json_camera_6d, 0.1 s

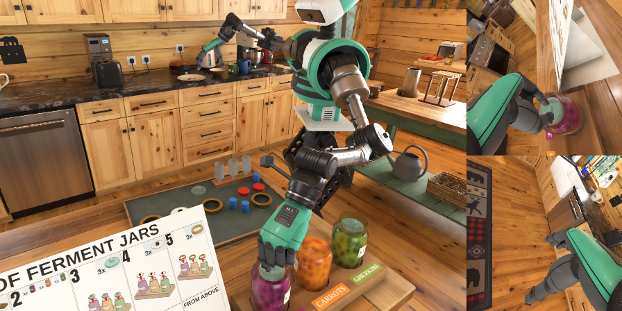R -102 -407 1393, -1 89 46, -100 -3 4, 96, tips 15 -12 123, 21 106 124, 4 106 125, -13 107 122, -28 104 102. L 79 218 610, -1 89 45, 65 -34 68, 5, tips 15 -32 124, 16 -59 125, 7 -45 63, -10 -43 56, -22 -42 51. Base. Camera 1547, 1 -89 -46
{"right": {"position": [-0.102, -0.407, 1.393], "rotation": [-0.047, 0.459, -0.887, -0.999, -0.027, 0.039], "gripper": 0.096, "thumb": [0.015, -0.012, 0.123], "index": [0.021, 0.106, 0.124], "middle": [0.004, 0.106, 0.125], "ring": [-0.013, 0.107, 0.122], "little": [-0.028, 0.104, 0.102]}, "left": {"position": [0.079, 0.218, 0.610], "rotation": [-0.758, -0.303, 0.578, 0.652, -0.339, 0.678], "gripper": 0.005, "thumb": [0.015, -0.032, 0.124], "index": [0.016, -0.059, 0.125], "middle": [0.007, -0.045, 0.063], "ring": [-0.010, -0.043, 0.056], "little": [-0.022, -0.042, 0.051]}, "base": [0.000, 0.000, 0.000]}

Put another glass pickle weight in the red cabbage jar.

{"right": {"position": [-0.102, -0.407, 1.392], "rotation": [-0.047, 0.459, -0.887, -0.999, -0.026, 0.039], "gripper": 0.096, "thumb": [0.015, -0.012, 0.123], "index": [0.021, 0.106, 0.124], "middle": [0.004, 0.106, 0.125], "ring": [-0.013, 0.107, 0.122], "little": [-0.028, 0.104, 0.102]}, "left": {"position": [0.079, 0.219, 0.611], "rotation": [-0.758, -0.303, 0.577, 0.652, -0.342, 0.677], "gripper": 0.000, "thumb": [0.016, -0.043, 0.121], "index": [0.018, -0.049, 0.122], "middle": [0.007, -0.045, 0.063], "ring": [-0.011, -0.042, 0.056], "little": [-0.021, -0.042, 0.051]}, "base": [0.000, 0.000, 0.000]}
